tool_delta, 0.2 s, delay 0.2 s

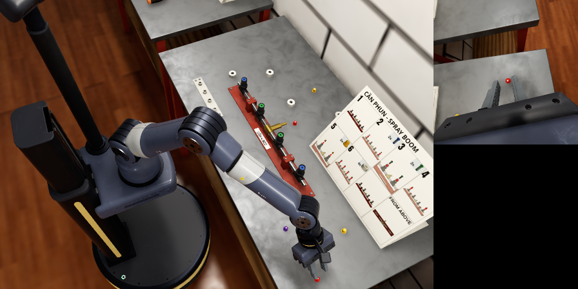R 292 1064 259, 30 84 -45, -83 0 -55, 28. Base. Camera 1130, 0 84 54, 100 0 0

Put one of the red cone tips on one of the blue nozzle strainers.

R503503516500501501500 B500500500
